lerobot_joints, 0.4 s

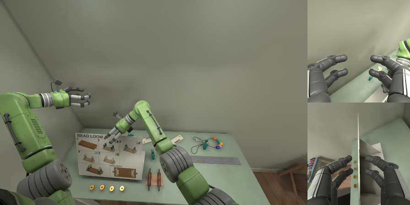R joints -30 28 41 32 88 -112 87, 479 263 263, -33 72 -61, 87 -3 -50, 30, tips 19 -23 146, 18 23 146, -18 23 146, -18 -23 146. L joints 44 3 86 33 103 -116 72, 598 379 470, 74 -54 -41, -59 -81 0, 49, tips 19 32 132, 18 -33 132, -18 -33 132, -18 32 132. Torso joints 811. Base. Camera 119 6 846, 76 2 -65, 3 -100 0
{"right_j1.pos": -30.2, "right_j2.pos": 27.6, "right_j3.pos": 40.6, "right_j4.pos": 32.2, "right_j5.pos": 88.4, "right_j6.pos": -112.1, "right_j7.pos": 87.4, "right_grip.pos": 24, "right_thumb_x.pos": 18.6, "right_thumb_y.pos": -23.2, "right_thumb_z.pos": 146.0, "right_index_x.pos": 18.4, "right_index_y.pos": 22.8, "right_index_z.pos": 145.9, "right_middle_x.pos": -18.4, "right_middle_y.pos": 22.8, "right_middle_z.pos": 145.9, "right_ring_x.pos": -18.4, "right_ring_y.pos": -22.7, "right_ring_z.pos": 145.9, "left_j1.pos": 43.6, "left_j2.pos": 3.1, "left_j3.pos": 86.2, "left_j4.pos": 32.7, "left_j5.pos": 102.9, "left_j6.pos": -115.7, "left_j7.pos": 71.8, "left_grip.pos": 39, "left_thumb_x.pos": 18.7, "left_thumb_y.pos": 32.5, "left_thumb_z.pos": 132.3, "left_index_x.pos": 18.4, "left_index_y.pos": -32.8, "left_index_z.pos": 132.2, "left_middle_x.pos": -18.4, "left_middle_y.pos": -32.9, "left_middle_z.pos": 132.1, "left_ring_x.pos": -18.4, "left_ring_y.pos": 32.4, "left_ring_z.pos": 132.2, "t1.pos": 811.1, "forward.pos": 0.0, "left.pos": 0.0, "turn_left.pos": 0.0}

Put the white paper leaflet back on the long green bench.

{"right_j1.pos": -30.9, "right_j2.pos": 25.9, "right_j3.pos": 40.4, "right_j4.pos": 33.2, "right_j5.pos": 87.5, "right_j6.pos": -110.5, "right_j7.pos": 86.3, "right_grip.pos": 28, "right_thumb_x.pos": 18.6, "right_thumb_y.pos": -25.5, "right_thumb_z.pos": 146.9, "right_index_x.pos": 18.4, "right_index_y.pos": 26.1, "right_index_z.pos": 146.7, "right_middle_x.pos": -18.4, "right_middle_y.pos": 26.0, "right_middle_z.pos": 146.7, "right_ring_x.pos": -18.4, "right_ring_y.pos": -26.0, "right_ring_z.pos": 146.6, "left_j1.pos": 43.6, "left_j2.pos": 3.1, "left_j3.pos": 86.2, "left_j4.pos": 32.7, "left_j5.pos": 102.9, "left_j6.pos": -115.7, "left_j7.pos": 71.8, "left_grip.pos": 39, "left_thumb_x.pos": 18.8, "left_thumb_y.pos": 32.3, "left_thumb_z.pos": 132.5, "left_index_x.pos": 18.4, "left_index_y.pos": -33.2, "left_index_z.pos": 132.4, "left_middle_x.pos": -18.4, "left_middle_y.pos": -32.9, "left_middle_z.pos": 132.4, "left_ring_x.pos": -18.4, "left_ring_y.pos": 32.7, "left_ring_z.pos": 132.3, "t1.pos": 811.1, "forward.pos": 0.0, "left.pos": 0.0, "turn_left.pos": 0.0}
